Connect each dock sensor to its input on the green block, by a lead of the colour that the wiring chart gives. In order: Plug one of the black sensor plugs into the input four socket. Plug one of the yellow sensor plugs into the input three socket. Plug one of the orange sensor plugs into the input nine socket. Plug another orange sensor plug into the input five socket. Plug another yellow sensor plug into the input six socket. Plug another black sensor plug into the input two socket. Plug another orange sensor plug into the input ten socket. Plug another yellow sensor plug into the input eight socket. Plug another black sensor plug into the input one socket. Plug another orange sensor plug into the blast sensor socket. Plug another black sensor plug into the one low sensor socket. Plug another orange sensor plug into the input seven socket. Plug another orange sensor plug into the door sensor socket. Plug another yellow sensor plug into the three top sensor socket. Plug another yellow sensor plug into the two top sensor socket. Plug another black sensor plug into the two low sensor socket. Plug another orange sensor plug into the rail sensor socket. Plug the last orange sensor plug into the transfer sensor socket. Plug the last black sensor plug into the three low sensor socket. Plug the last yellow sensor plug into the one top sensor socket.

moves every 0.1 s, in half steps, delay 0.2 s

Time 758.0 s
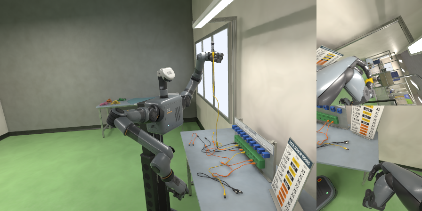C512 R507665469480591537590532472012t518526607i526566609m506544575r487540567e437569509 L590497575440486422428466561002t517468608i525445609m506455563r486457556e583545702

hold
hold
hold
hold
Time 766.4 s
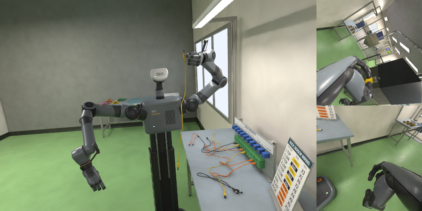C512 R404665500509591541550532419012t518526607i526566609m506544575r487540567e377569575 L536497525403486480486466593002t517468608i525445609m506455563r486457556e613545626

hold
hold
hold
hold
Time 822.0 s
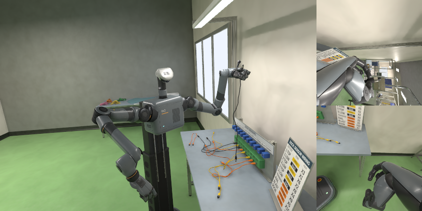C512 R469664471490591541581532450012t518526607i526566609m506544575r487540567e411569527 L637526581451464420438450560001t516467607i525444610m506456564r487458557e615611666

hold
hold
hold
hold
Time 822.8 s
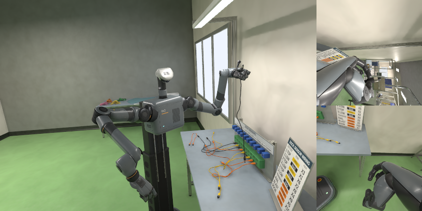C512 R469664471490591541581532450012t518526607i526566609m506544575r487540567e411569527 L637526581451464420438450560001t516467607i525444610m506456564r487458557e615611666

hold
hold
hold
hold
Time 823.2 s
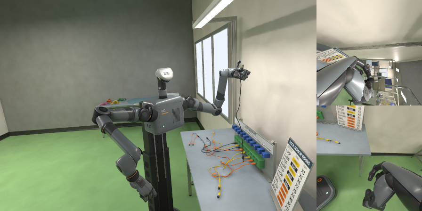C512 R469664471490591541581532450012t518526607i526566609m506544575r487540567e411569527 L637526581451464420438450560001t516467607i525444610m506456564r487458557e615611666

hold
hold
hold
hold
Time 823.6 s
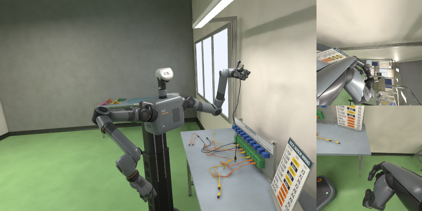C512 R469664471490591541581532450012t518526607i526566609m506544575r487540567e411569527 L637526581451464420438450560001t516467607i525444610m506456564r487458557e615611666

hold
hold
hold
hold
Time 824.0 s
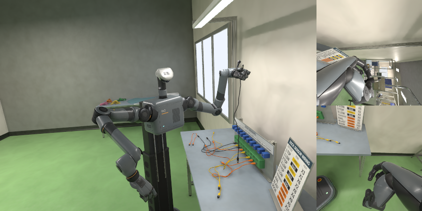C512 R469664471490591541581532450012t518526607i526566609m506544575r487540567e411569527 L637526581451464420438450560001t516467607i525444610m506456564r487458557e615611666

hold
hold
hold
hold
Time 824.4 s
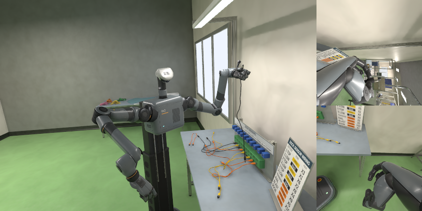C512 R469664471490591541581532450012t518526607i526566609m506544575r487540567e411569527 L637526581451464420438450560001t516467607i525444610m506456564r487458557e615611666

hold
hold
hold
hold
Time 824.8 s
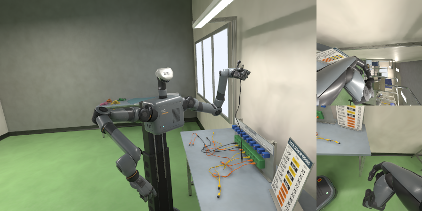C512 R469664471490591541581532450012t518526607i526566609m506544575r487540567e411569527 L637526581451464420438450560001t516467607i525444610m506456564r487458557e615611666

hold
hold
hold
hold
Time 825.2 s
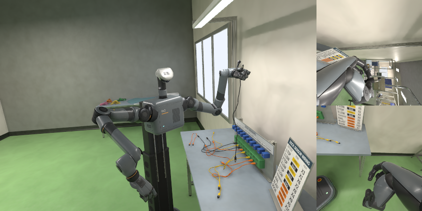C512 R469664471490591541581532450012t518526607i526566609m506544575r487540567e411569527 L637526581451464420438450560001t516467607i525444610m506456564r487458557e615611666

hold
hold
hold
hold
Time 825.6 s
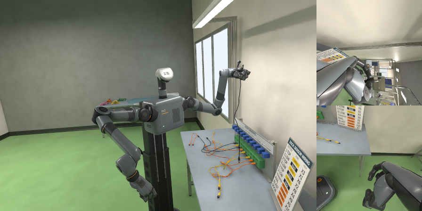C512 R469664471490591541581532450012t518526607i526566609m506544575r487540567e411569527 L637526581451464420438450560001t516467607i525444610m506456564r487458557e615611666

hold
hold
hold
hold
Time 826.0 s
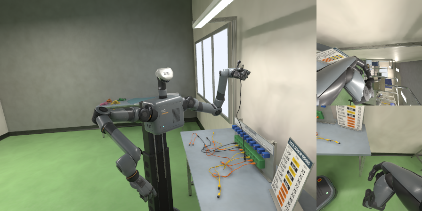C512 R469664471490591541581532450012t518526607i526566609m506544575r487540567e411569527 L637526581451464420438450560001t516467607i525444610m506456564r487458557e615611666

hold
hold
hold
hold
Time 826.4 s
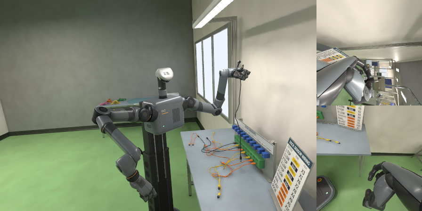C512 R469664471490591541581532450012t518526607i526566609m506544575r487540567e411569527 L637526581451464420438450560001t516467607i525444610m506456564r487458557e615611666

hold
hold
hold
hold
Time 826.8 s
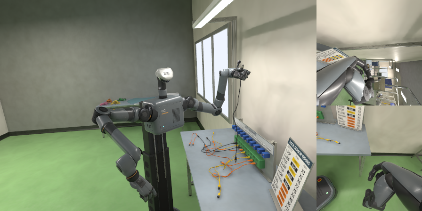C512 R469664471490591541581532450012t518526607i526566609m506544575r487540567e411569527 L637526581451464420438450560001t516467607i525444610m506456564r487458557e615611666

hold
hold
hold
hold
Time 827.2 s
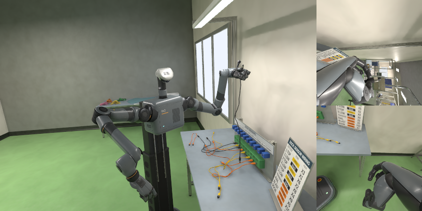C512 R469664471490591541581532450012t518526607i526566609m506544575r487540567e411569527 L637526581451464420438450560001t516467607i525444610m506456564r487458557e615611666

hold
hold
hold
hold
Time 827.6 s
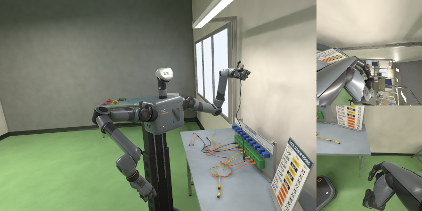C512 R469664471490591541581532450012t518526607i526566609m506544575r487540567e411569527 L637526581451464420438450560001t516467607i525444610m506456564r487458557e615611666

hold
hold
hold
hold
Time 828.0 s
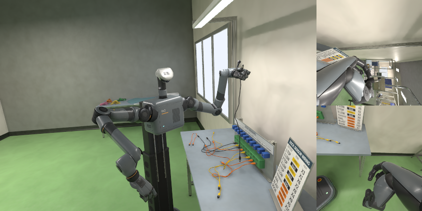C512 R469664471490591541581532450012t518526607i526566609m506544575r487540567e411569527 L637526581451464420438450560001t516467607i525444610m506456564r487458557e615611666

hold
hold
hold
hold
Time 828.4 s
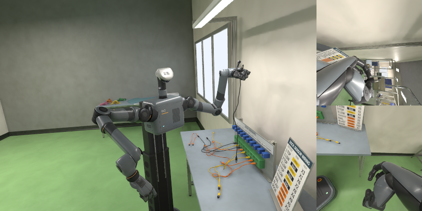C512 R469664471490591541581532450012t518526607i526566609m506544575r487540567e411569527 L637526581451464420438450560001t516467607i525444610m506456564r487458557e615611666

L490480497500502500500
L476462495502506501500
L463462489503510502500
L452472487504514501500
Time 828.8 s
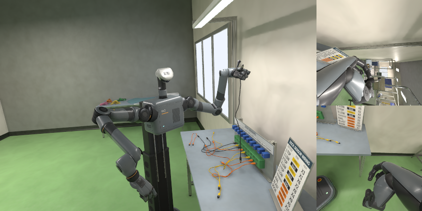C512 R469664472490591541581532450012t518526607i526566609m506544575r487540567e411569527 L636525581451464421438450561001t516467607i525444610m506456564r487458557e616610666

L440480483504518501500
L433486479506520502500
L428492479506522502500
L426496479506522502500
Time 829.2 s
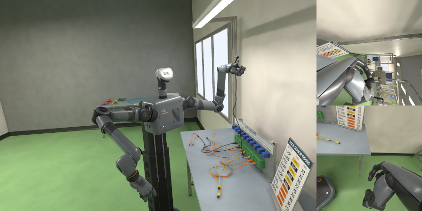C512 R469664471490591541581532450012t518526607i526566609m506544575r487540567e411569527 L626518578443466425445448565001t516467607i525444610m506456564r487458557e619603665

L426500479506522502500
L426504479506522502500
L428508479505522504500
L428512479505522504500
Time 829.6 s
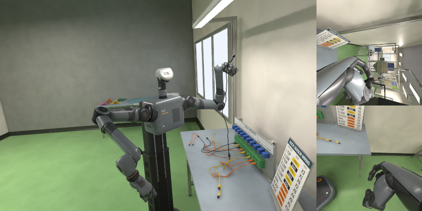C512 R469664471490591541581532450012t518526607i526566609m506544575r487540567e411569527 L610517573433468434457444571001t516467607i525444610m506456564r487458557e620600662

L428516479505522504500
L427520480505524504500
L427524480504524505500
L428526479504522505500
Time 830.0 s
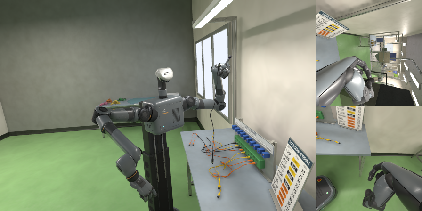C512 R469664471490591541581532450012t518526607i526566609m506544575r487540567e411569527 L593519569423468444471440574001t516467607i525444610m506456564r487458557e621599659

L437530480505518504500
L449534484505516504500
L462542491503512502500
L477552498503508502500
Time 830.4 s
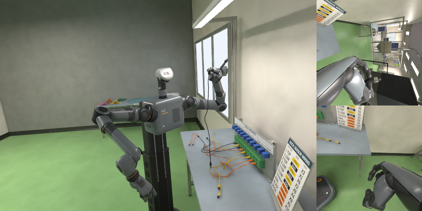C512 R469664471490591541581532450012t518526607i526566609m506544575r487540567e411569527 L578525564417467456486437576001t516467607i525444610m506456564r487458557e622600655

L504560525510508507500
L529566557514510511500
L546566585516508512500
L556562602515502514500
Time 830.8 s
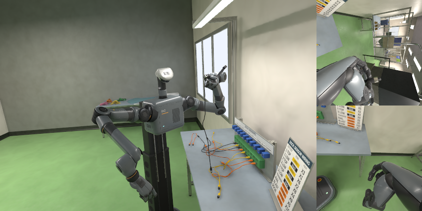C512 R469665471490591541581532450012t518526607i526566609m506544575r487540567e411569527 L573536565415465461494433574001t516467607i525444610m506456564r487458557e619609656

L560552610509494514500
L560546613506486515500
L558546612509478514500
L558550612512472514500
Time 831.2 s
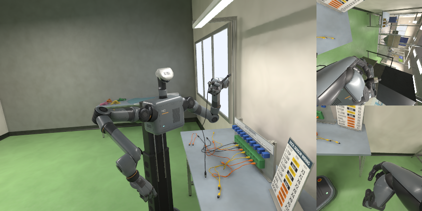C512 R469664472490591541581532450012t518526607i526566609m506544575r487540567e411569527 L584549586419459458502426567001t516467607i525444609m506456564r487458557e606628666

L560556610513466512500
L560564606516460512500
L557570601522454514500
L552576597528452513500e399500564
